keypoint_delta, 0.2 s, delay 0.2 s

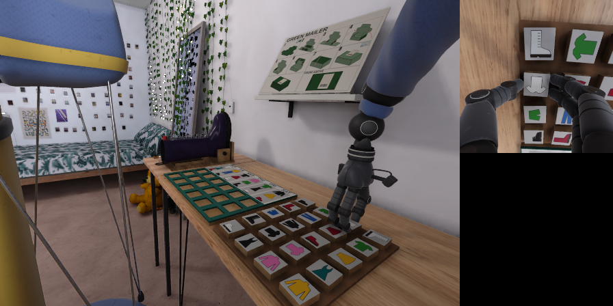R 347 310 534, 1 100 0, -85 1 -53, 48, tips 0 -36 177, 15 34 178, -15 34 178. Camera 1083, 1 23 97, 100 -4 0

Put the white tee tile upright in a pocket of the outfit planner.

R499494500485500490517500510t500524493i500482495m500482495
